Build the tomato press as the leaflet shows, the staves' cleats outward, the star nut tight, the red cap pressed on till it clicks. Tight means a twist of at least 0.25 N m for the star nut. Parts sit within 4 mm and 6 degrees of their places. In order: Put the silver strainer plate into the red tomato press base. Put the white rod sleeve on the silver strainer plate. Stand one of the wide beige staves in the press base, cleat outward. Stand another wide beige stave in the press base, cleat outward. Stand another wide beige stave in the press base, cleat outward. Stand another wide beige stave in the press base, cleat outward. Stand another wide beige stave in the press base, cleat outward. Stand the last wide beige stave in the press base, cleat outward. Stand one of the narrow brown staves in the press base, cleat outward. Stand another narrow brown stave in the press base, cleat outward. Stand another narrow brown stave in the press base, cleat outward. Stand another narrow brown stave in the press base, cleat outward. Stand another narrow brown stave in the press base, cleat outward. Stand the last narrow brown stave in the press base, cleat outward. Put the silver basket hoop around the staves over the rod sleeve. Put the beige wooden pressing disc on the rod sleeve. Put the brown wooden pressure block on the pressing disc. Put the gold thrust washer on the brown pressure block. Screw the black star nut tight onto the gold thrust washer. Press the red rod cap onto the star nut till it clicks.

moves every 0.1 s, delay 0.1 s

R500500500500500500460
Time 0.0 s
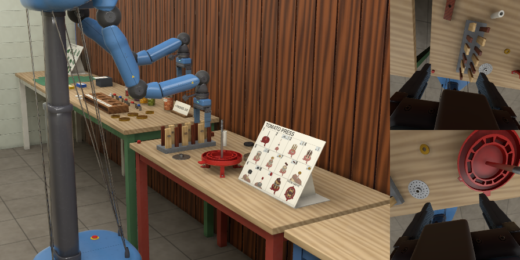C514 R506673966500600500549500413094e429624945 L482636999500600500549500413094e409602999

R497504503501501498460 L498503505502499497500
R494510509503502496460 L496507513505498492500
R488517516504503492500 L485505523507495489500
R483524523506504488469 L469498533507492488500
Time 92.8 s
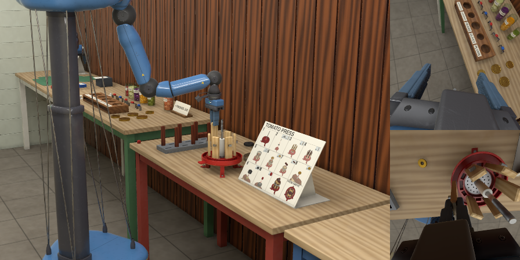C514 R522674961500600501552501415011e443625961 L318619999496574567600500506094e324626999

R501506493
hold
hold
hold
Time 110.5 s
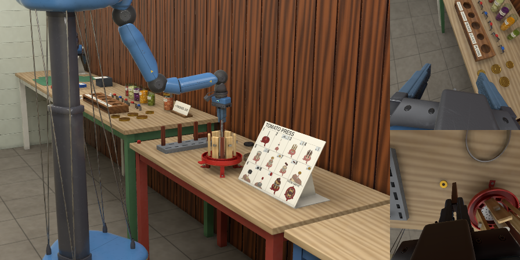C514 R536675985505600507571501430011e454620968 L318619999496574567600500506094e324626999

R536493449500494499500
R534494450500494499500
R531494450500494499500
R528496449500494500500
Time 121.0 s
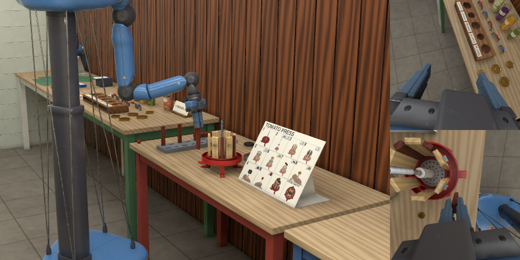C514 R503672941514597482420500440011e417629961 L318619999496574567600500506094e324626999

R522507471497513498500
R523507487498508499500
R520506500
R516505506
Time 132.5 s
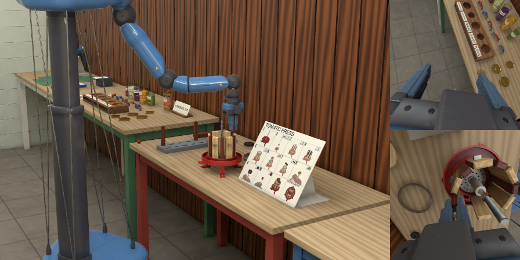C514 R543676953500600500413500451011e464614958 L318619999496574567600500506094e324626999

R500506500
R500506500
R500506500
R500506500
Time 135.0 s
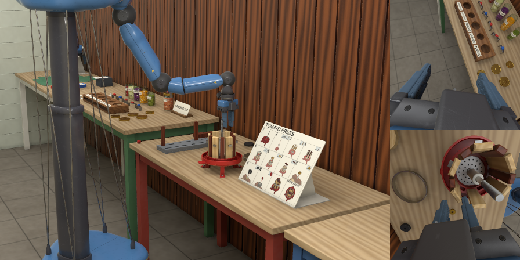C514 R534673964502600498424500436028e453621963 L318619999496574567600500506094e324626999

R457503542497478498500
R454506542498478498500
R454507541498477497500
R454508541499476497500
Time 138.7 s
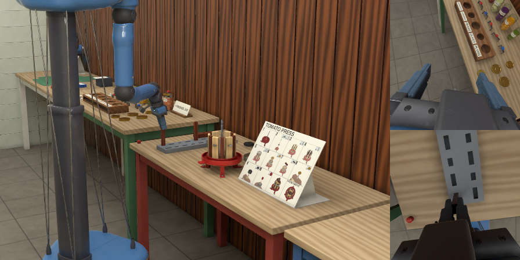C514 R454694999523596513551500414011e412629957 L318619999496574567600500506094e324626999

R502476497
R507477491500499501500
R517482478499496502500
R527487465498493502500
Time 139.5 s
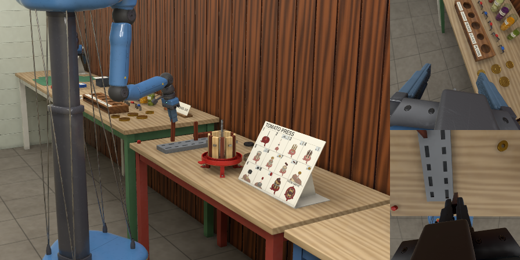C514 R473680999515598514565501424011e404628953 L318619999496574567600500506094e324626999

R537492449498491500500
R537492449499490500500
R536493448500490499500
R536493447500491499500
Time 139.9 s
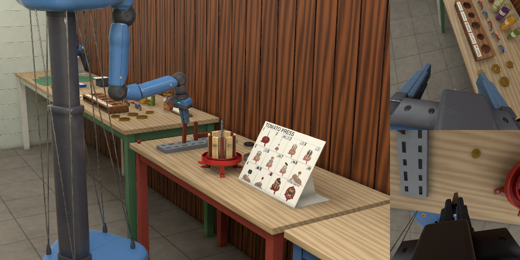C514 R489676990513598516576501435011e405629959 L318619999496574567600500506094e324626999

R535494446501491498500
R534496446501491498500
R532498451501492498500
R530500458502494498500
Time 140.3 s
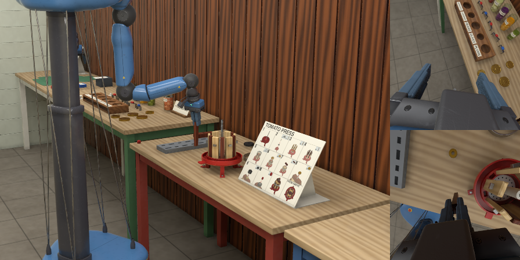C514 R503674967513597520584501445011e417629961 L318619999496574567600500506094e324626999

R526502469501496499500
R522504479500498499500
R518505487
R515505491
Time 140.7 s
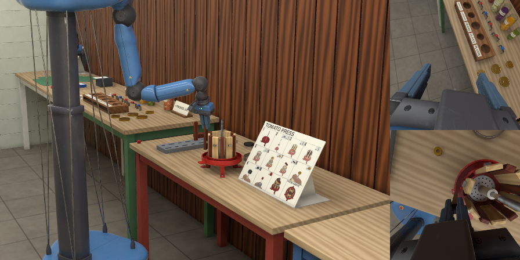C514 R513675956513597523586500449011e427628959 L318619999496574567600500506094e324626999

R512504493
R510503494
R506502496
hold
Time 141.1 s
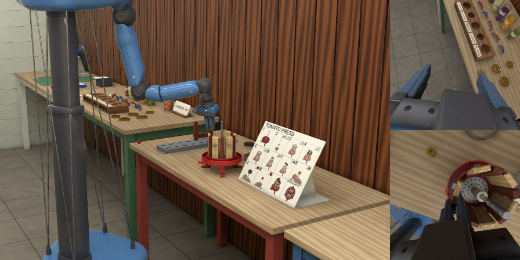C514 R517676954513597522586500448011e432627958 L318619999496574567600500506094e324626999

hold
hold
R500501501
R500504501
R500506501
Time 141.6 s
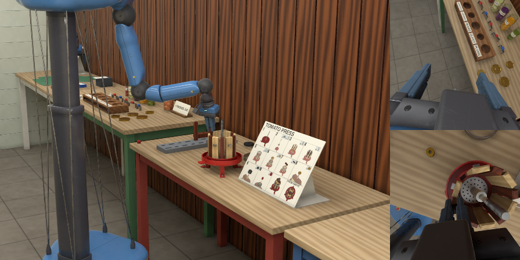C514 R517677954513597522586500448011e432627958 L318619999496574567600500506094e324626999

R500506500
R500505500
R500505500
R500506500
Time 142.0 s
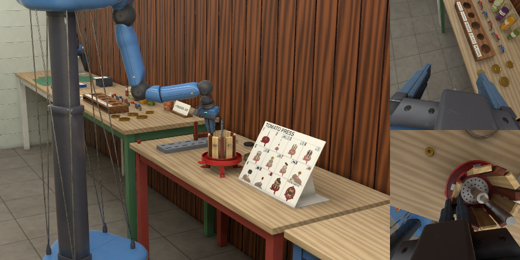C514 R517679954513597522586500448011e431627958 L318619999496574567600500506094e324626999

R500506500
R500505500
R500506500
R500506500
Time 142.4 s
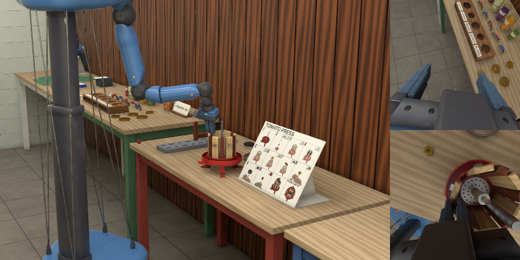C514 R517682954513597522586500448011e431627958 L318619999496574567600500506094e324626999

R499506500
R499504500
hold
R500502500
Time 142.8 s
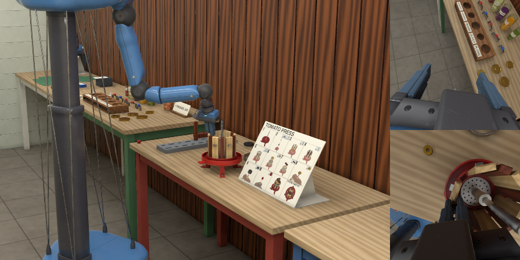C514 R517683954514597522586500448011e431627958 L318619999496574567600500506094e324626999

hold
hold
R500502500500500500510
R500502500500500500509
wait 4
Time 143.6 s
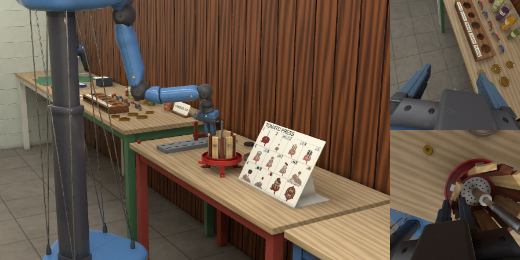C514 R517683954514597522586500448020e431628958 L318619999496574567600500506094e324627999

R500495500
R500484500
R499479503500500501508
R498480510500501501500
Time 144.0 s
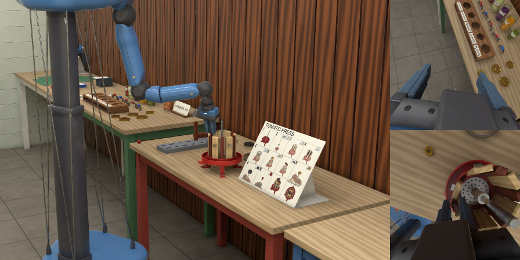C514 R517678955513597522586500448020e431627958 L318619999496574567600500506094e324626999

R496485523499503501500
R493492538497505501500
R490498551497506502500
R489502559497507502500
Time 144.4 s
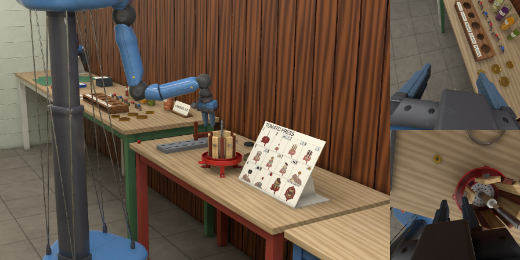C514 R515673970513598518582500443028e428628961 L318619999496574567600500506094e324626999

R488505562497508503500
R489506562497509503500
R489507562497508503500
R489508562498508503500
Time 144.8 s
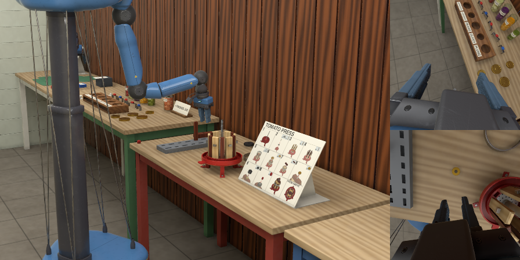C514 R510675998510599511574500433028e428628966 L318619999496574567600500506094e324626999

R489509562498508503500
R489509563498508503500
R488508563498508503500
R488508563498508503500
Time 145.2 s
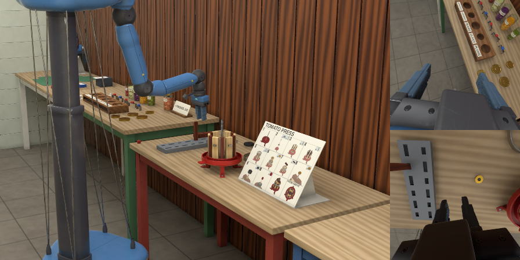C514 R505679999507600506565500424028e435625976 L318619999496574567600500506094e324626999

R489508562498508503500
R489507562498508504500
R490506557498508504500
R492506548499507503500
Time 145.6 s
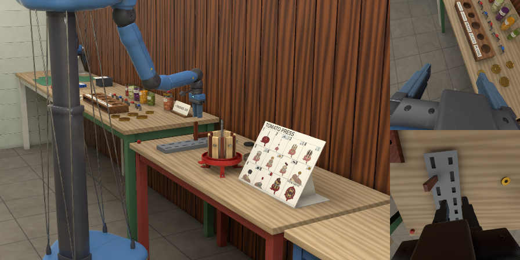C514 R500682999502600501555500417028e444618994 L318619999496574567600500506094e324626999

R494507537499505502500
R496508524500503501500
R498507512
R499503504
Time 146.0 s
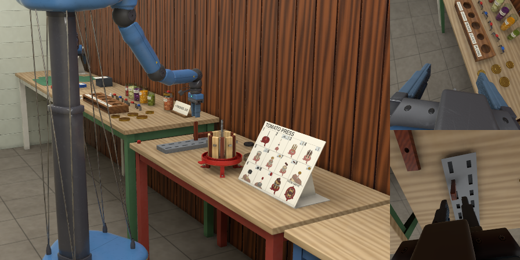C514 R498685999500600500551500414028e448612999 L318619999496574567600500506094e324626999

hold
R500501499500500501500
hold
hold
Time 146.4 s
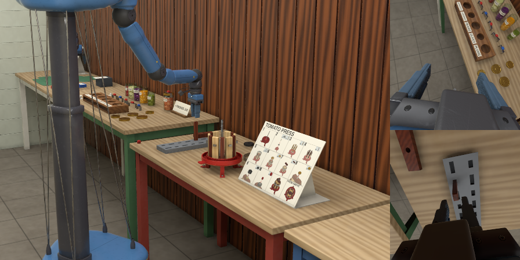C514 R498686999499600500551500414028e449611999 L318619999496574567600500506094e324626999

R500507500
R500514499
R501519499
R501520500
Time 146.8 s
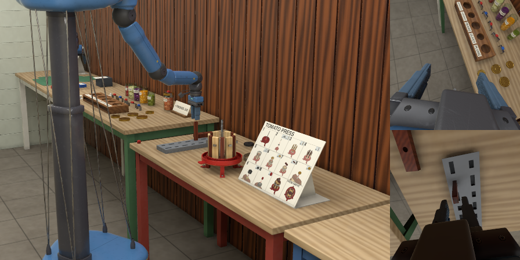C514 R498691999499600500551500414028e450610999 L318619999496574567600500506094e324626999

R500516500
R500511500500501499472
hold
R500502500500500500500
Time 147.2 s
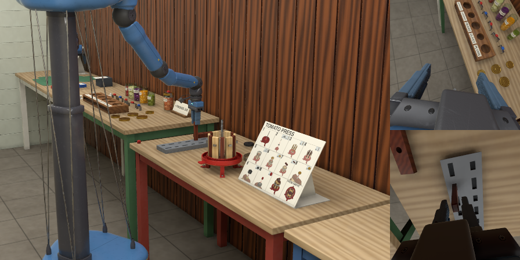C514 R498696999500600500550500413022e451608999 L318619999496574567600500506094e324626999

hold
hold
hold
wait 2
R500490500
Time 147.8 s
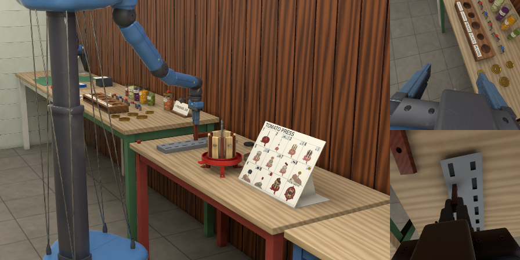C514 R498696999500600500550500413011e451608999 L318619999496574567600500506094e324626999

R500479499
R501476495
R504478488500502500500
R510482472500505500500
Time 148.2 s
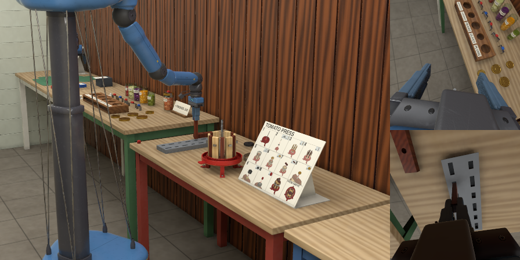C514 R499687999500600500550500413011e448612999 L318619999496574567600500506094e324626999

R516488456500508500500
R520491446500509500500
R523491442500510500500
R523492440499511500500
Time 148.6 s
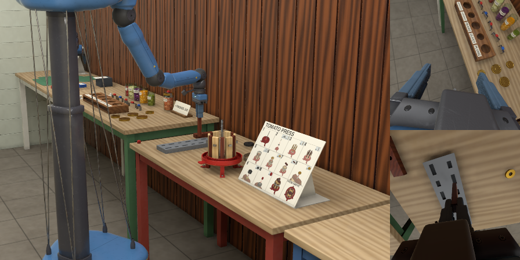C514 R506681999500600501539501408011e446619988 L318619999496574567600500506094e324626999

R522492440499510500500
R522492440500510500500
R523492440500510500500
R523493439499510500500
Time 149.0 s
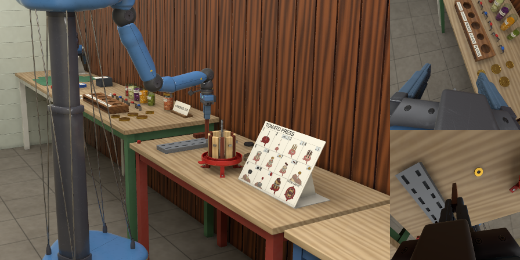C514 R515677999500600501524501403011e445622977 L318619999496574567600500506094e324626999

R523493439499511500500
R522494439499511500500
R522495441499510500500
R519497445499509500500
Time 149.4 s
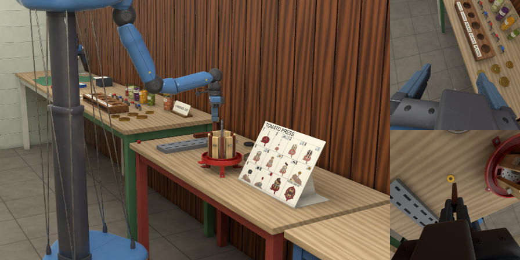C514 R525674989500600501508501400011e448622969 L318619999496574567600500506094e324626999

R515499451499507500500
R509502461500504500500
R504504470500502500500
R502505477
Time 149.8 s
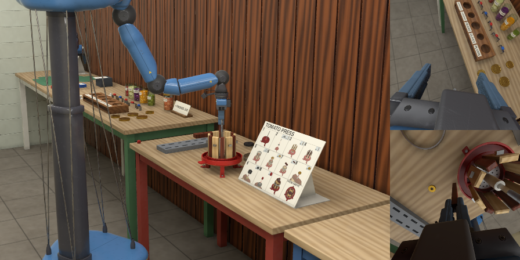C514 R530674969499600501499501400011e451621963 L318619999496574567600500506094e324626999

R501505482
R500504486
R499504489
R500503493
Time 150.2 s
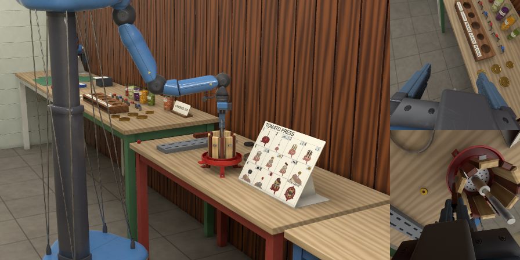C514 R530676962500600500499500400011e451621961 L318619999496574567600500506094e324626999

R500501497
hold
hold
hold
R500503501
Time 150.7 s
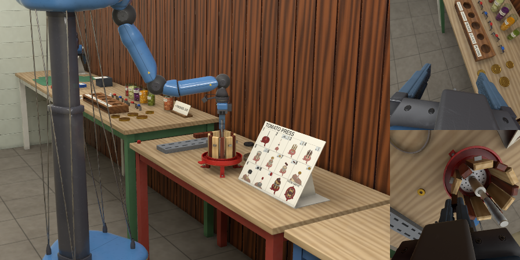C514 R530676960499600500499500400011e451621961 L318619999496574567600500506094e324626999

R499505501
R499505500
R500506500
R500506500
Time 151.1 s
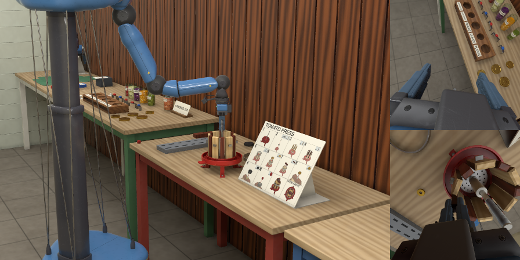C514 R530678961500600500499500400011e451621961 L318619999496574567600500506094e324626999

R500506500
R500506500
R500505500
R499506500
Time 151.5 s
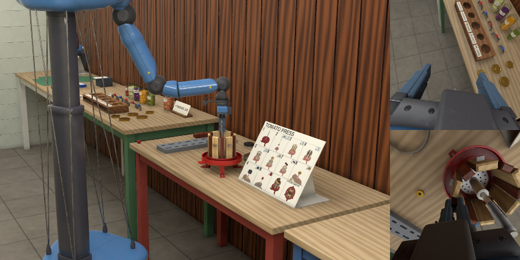C514 R530681961500600500499500400011e451621961 L318619999496574567600500506094e324626999

R499506500
R500506500
R500505500
R500503500
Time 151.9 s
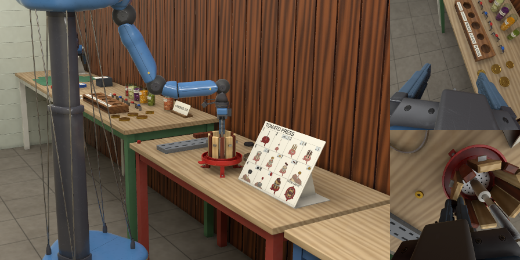C514 R530683961500600500499500400011e451621961 L318619999496574567600500506094e324626999

hold
hold
R500502500500500500510
R500502500500500500509
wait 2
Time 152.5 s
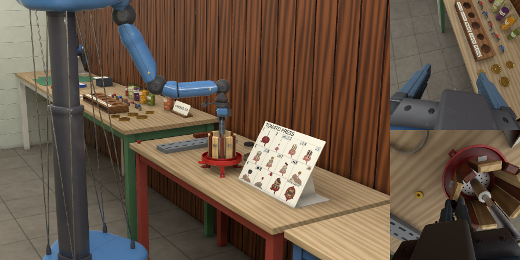C514 R530683961500600500499500400021e451621961 L318619999496574567600500506094e324627999

R500495500
R499485500
R497479505500499499500
R493480513500497498500
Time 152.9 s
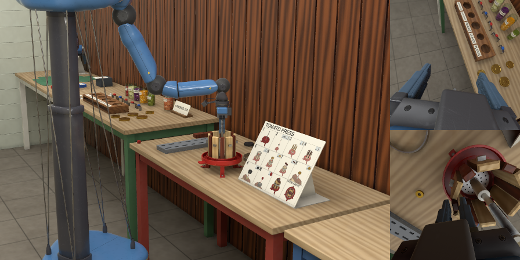C514 R530679961500600500499500400020e450622962 L318619999496574567600500506094e324626999

R488487526500494497500
R481495539500491496500
R476502549501489495500
R474507554501487495500
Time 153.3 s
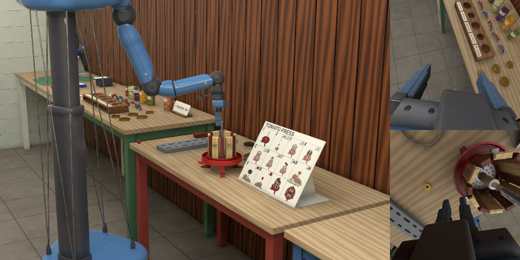C514 R524674975505600500510500400020e440625965 L318619999496574567600500506094e324626999

R473510555501486494500
R473512555502486494500
R473514555503486494500
R473514555503486494500
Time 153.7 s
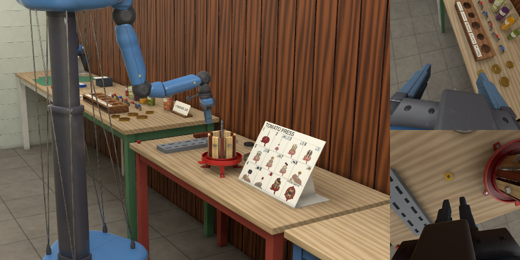C514 R512678999514599504530500405020e429628968 L318619999496574567600500506094e324626999

R473514555503486495500
R473514556503487495500
R473514557504486494500
R473513556505486495500
